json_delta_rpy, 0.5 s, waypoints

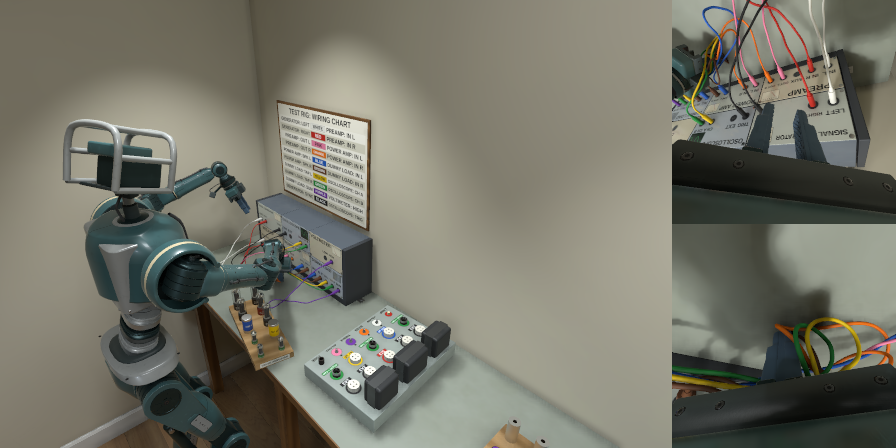R 561 119 815, 28 24 -93, -65 76 0, 0. L 572 350 1060, 34 -27 -90, 62 79 0, 25. Base. Camera -252 -1101 1779, 61 66 -44, 72 -69 -2

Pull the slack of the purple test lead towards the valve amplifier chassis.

{"right": {"position": {"x": 0.5, "y": 5.5, "z": 0.5}, "rotation": {"roll": 0.1, "pitch": -0.2, "yaw": -0.1}}, "left": {"position": {"x": 0.3, "y": -0.2, "z": 0.2}, "rotation": {"roll": -0.1, "pitch": 0.0, "yaw": 0.0}}, "base": {"forward": 0.0, "left": -0.1, "turn_left": 0.0}}
